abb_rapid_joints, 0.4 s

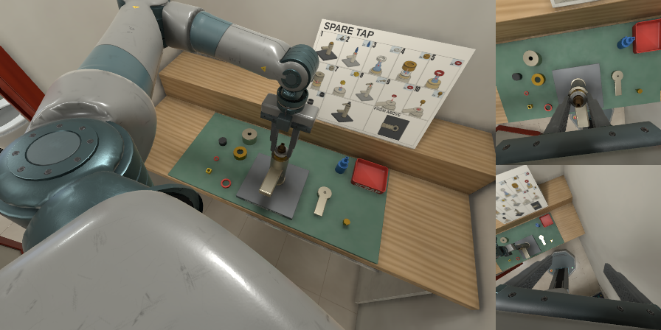R joints 164 18 -129 77 -33 109 -127, 463 -182 776, 4 -13 -99, -22 -97 12, 128. L joints 84 56 -95 127 -99 84 -89, 472 270 191, 0 0 -100, 33 -94 0, 40. Torso joints 855. Base. Head 44 56. Camera 106 51 719, 40 39 -83, 70 -72 0
T_ROB_R: MoveAbsJ [164.0,18.4,-128.9,76.7,-32.6,109.0,-127.4], vmax, fine, tool0;
T_ROB_R: g_MoveTo 128.0;
T_ROB_L: MoveAbsJ [84.4,56.1,-95.3,127.4,-98.7,83.9,-88.6], vmax, fine, tool0;
T_ROB_L: g_MoveTo 39.8;
Set_torso [855.5];
Set_base [0.0,0.0,0.0];
Set_head [44.2,55.7];

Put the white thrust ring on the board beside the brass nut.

T_ROB_R: MoveAbsJ [164.1,18.3,-128.9,76.4,-32.6,109.3,-127.5], vmax, fine, tool0;
T_ROB_L: MoveAbsJ [92.1,57.8,-93.5,129.1,-90.3,87.9,-89.2], vmax, fine, tool0;
T_ROB_L: g_MoveTo 31.5;
Set_torso [854.1];
Set_head [44.1,55.6];
